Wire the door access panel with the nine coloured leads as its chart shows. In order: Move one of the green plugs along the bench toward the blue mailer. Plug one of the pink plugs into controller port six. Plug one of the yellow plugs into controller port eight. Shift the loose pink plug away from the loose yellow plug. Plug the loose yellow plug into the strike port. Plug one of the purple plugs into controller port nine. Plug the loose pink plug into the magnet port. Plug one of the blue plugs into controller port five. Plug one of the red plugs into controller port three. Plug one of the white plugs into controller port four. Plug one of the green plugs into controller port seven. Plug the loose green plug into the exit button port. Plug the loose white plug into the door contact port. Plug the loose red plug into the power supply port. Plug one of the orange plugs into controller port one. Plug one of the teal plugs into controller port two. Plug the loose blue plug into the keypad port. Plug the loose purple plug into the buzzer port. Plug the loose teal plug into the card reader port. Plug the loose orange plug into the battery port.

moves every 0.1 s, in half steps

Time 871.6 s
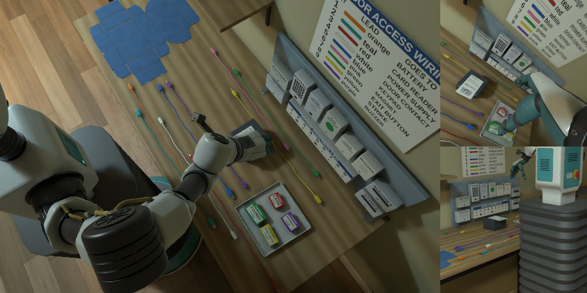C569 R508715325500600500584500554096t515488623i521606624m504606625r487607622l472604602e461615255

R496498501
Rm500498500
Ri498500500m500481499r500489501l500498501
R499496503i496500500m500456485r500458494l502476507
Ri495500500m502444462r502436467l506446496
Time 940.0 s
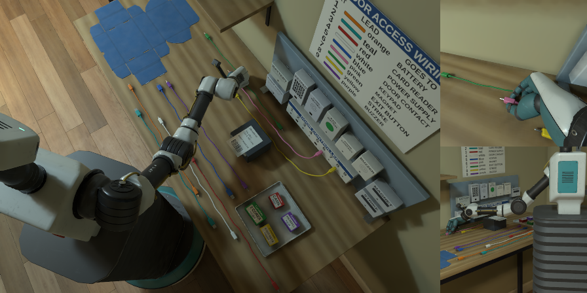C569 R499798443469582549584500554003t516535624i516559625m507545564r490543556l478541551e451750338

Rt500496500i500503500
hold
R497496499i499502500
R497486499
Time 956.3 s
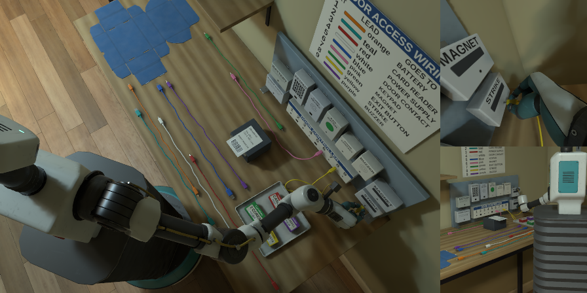C569 R607787297576555535544497410000t512535624i517556626m506545562r490543555l478542551e493742265

R505498509t507537482i507463479
R507498512503502501500
R506498515503506503500
R506498515503506503500t509536482
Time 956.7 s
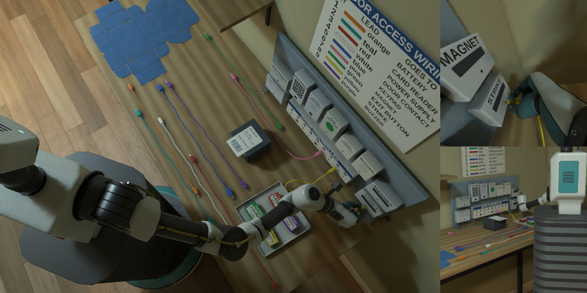C569 R608787298576556534542499409000t511536624i516557626m506545562r490543555l478542551e493743268

R506498517503504501500
R509498518503504501500
R510498520503504503500
R511498522
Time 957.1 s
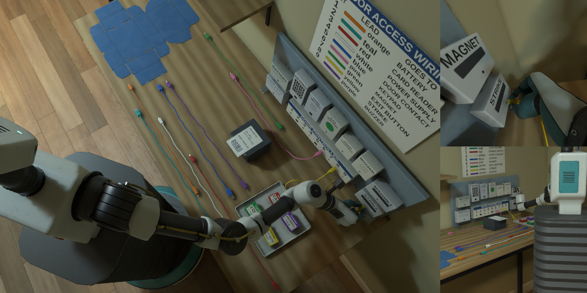C569 R608787298576556531538501407000t509538624i516557626m506545562r490543555l478542551e493744272

R509500518503500501500
hold
hold
R503500514502498499500
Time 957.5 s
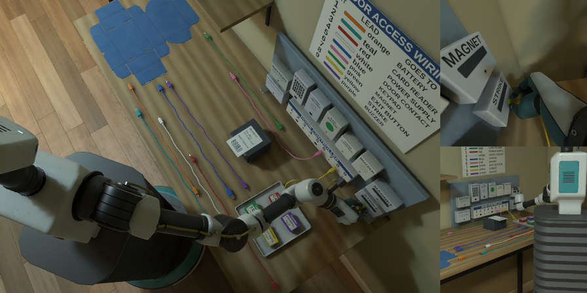C569 R609787299576556531537501407000t509538623i516558626m506545562r490543555l478542551e493744274

hold
hold
R506496515
R508494516
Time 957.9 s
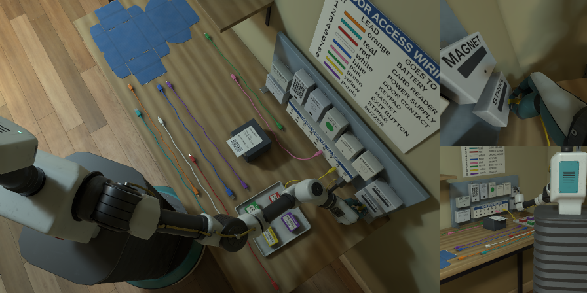C569 R609787299577556531536502407000t509538623i516558626m506545562r490543555l478542551e493744274

hold
R506494517502498499500
hold
hold
R504494509
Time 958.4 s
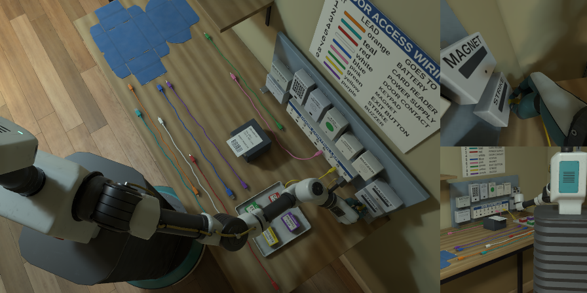C569 R609787300577556531536502407000t508538623i516558627m506545562r490543555l478542551e493744275

R499494503
R495494498500498500500
R492494497500500500500
R492494497
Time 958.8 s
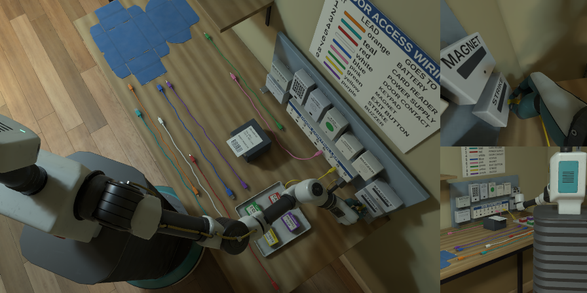C569 R609787299577556531536502407000t509538624i516557627m506545562r490543555l478542551e493743272

hold
Rt509533485i507464481
Rt509534483i507463479
Rt509536482i507462478
R496494500
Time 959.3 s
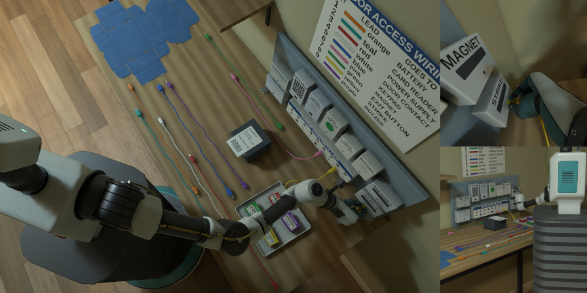C569 R609787299577556531536502407000t510537624i517557626m506545562r490543555l478542551e493743271

hold
hold
hold
Rt506523491i504476489
Rt501504499i500496499
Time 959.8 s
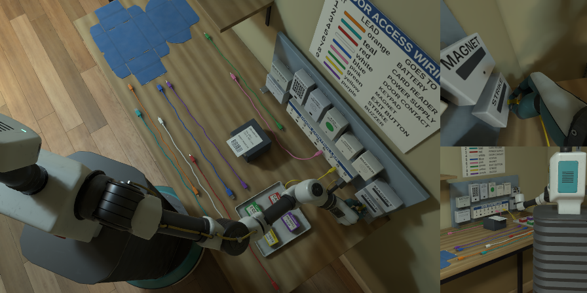C569 R609787299577556531536502407000t509537624i516557626m506545562r490543555l478542551e493743271

Rt500498500i500502500
Rt500497500i500504500
R495496498t502493500i500507499m500500502r500499501l500499501
Rt504493500i499507499r500497503l501497503
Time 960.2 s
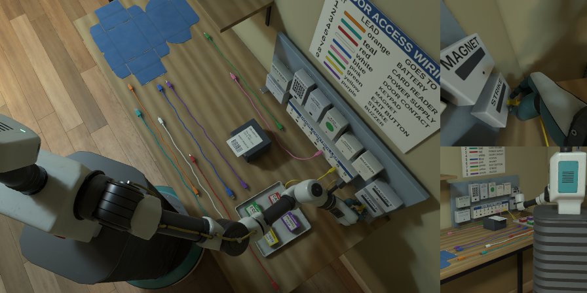C569 R609787299577556531536502407007t510531624i516562626m506545563r490542556l478542551e493743271

Rt505496500i499504499m500499507r500499505l500499503
Rt503500500i499500500m500499504r500499504l501498506
R493490498t502502500m500499507r500499507
R483480494494504502500i500498500m500500505r500499505l501500502
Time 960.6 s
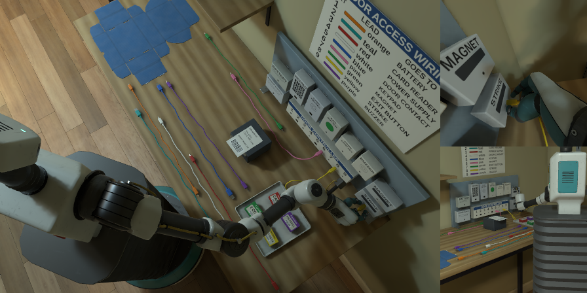C569 R608786298577556531536502407009t514530624i515564626m506543570r490540563l478539557e493743270

R465470492489506504500m500500505r500500504l501500502
R443464496482506509500r500500502
R420464505477504518500t501499500i500501500m500500502l500500502
R398468520471496530500l500500502
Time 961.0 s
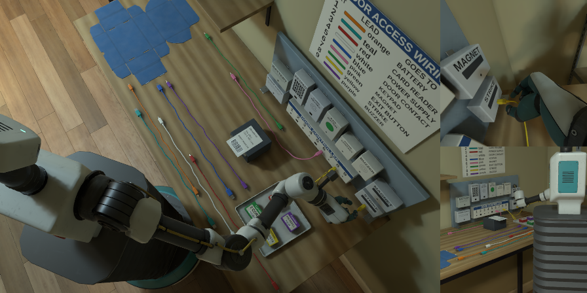C569 R596780298572566520533492406009t515530624i515564626m506543574r490540566l479539559e494737260

R389478534468486538500l500500501
R391484544465478542500
R404490546466472541500
R418492542466468541500
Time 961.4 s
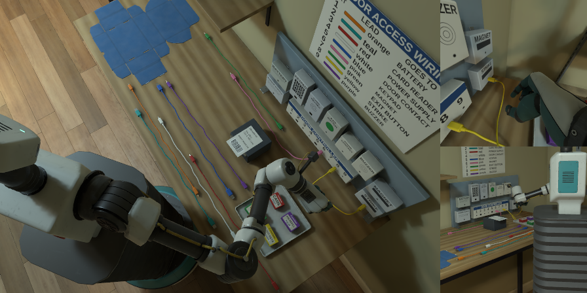C569 R574779306549587512551483416010t515529624i515565626m506543574r490540566l479539559e498727253

R426492537465464537500
R431494533464462535500
R434494530465460531500
R436496529466460528500
